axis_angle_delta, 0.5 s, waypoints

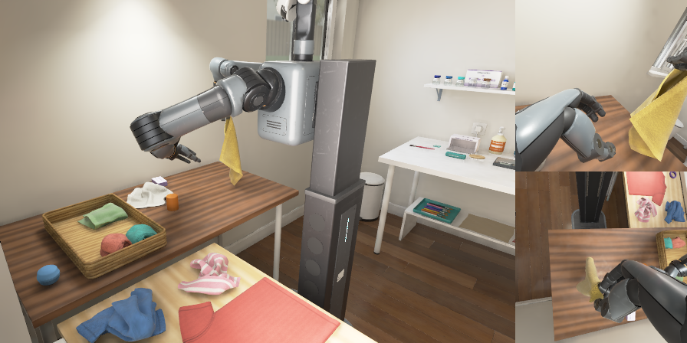R 507 -87 1093, 49 -50 -71, -51 50 -70, 0, tips 17 41 121, 24 56 124, 6 56 123, -13 53 121. L 516 95 930, -25 -78 -58, -95 30 0, 51, tips 17 -13 124, 27 -80 125, 6 -81 125, -16 -80 121. Base. Camera -560 910 1378, 61 -70 -36, -75 -66 2

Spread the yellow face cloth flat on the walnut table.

right position: 0.0 0.0 -0.1; rotation: -0.07 -0.14 0.99 3.0; thumb: 0.1 0.7 -0.3; index: 0.0 -0.6 -0.2; middle: 0.0 0.1 0.0; ring: 0.0 0.1 0.0
left position: 0.6 -0.9 -0.1; rotation: -0.84 0.13 -0.53 1.9; gripper: 5.0; thumb: 0.0 -0.1 0.0; index: 0.0 0.0 0.0; middle: 0.0 0.1 0.0; ring: 0.0 0.0 0.0
base: 0.0 0.0 -0.1
